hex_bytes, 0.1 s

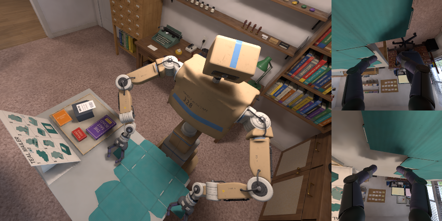R -186 998 332, -40 72 -57, 84 5 -54, 46, tips 0 -31 146, 0 31 147. L 193 998 21, -49 72 -49, 67 -5 -74, 45, tips 0 31 146, 0 -31 146. Base. Camera 1932, 12 79 59, 99 -15 0

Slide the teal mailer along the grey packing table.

83081283D800800800A2D80080080080080080084080A830800800800A38800800800800800800800800800
